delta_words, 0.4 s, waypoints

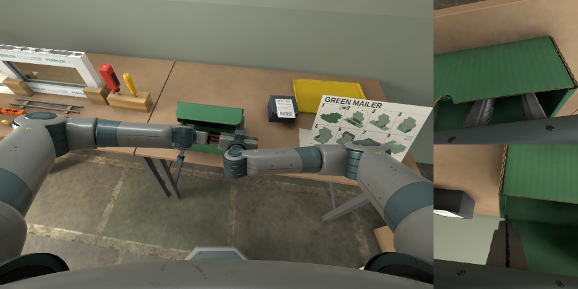R 96 626 504, 16 44 89, -98 -2 18, 2. L -84 709 522, 11 79 61, -98 0 17, 36. Base. Head 0 56. Camera 739, 0 83 55, 100 0 0

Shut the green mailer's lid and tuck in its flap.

R right 0 tipaway 0 close 2 L left 13 up 57 near 43 tipaway 0 open 23 B500500500 E500500
